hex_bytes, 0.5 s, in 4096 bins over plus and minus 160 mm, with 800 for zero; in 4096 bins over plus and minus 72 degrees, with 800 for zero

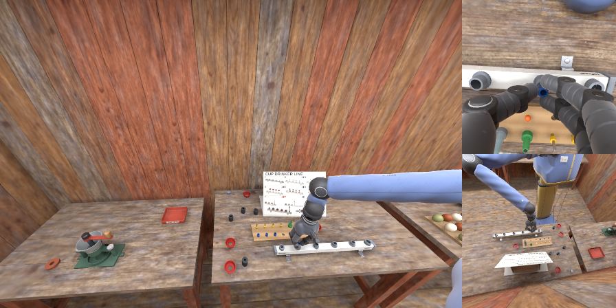R 353 792 463, -1 100 0, -100 -1 -5, 1, tips 0 -12 177, 15 11 178, -15 11 178. Base. Camera 886, 0 50 87, 100 0 0

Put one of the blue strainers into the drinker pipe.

800800800800800800E478007A280380086480280086B801800800800
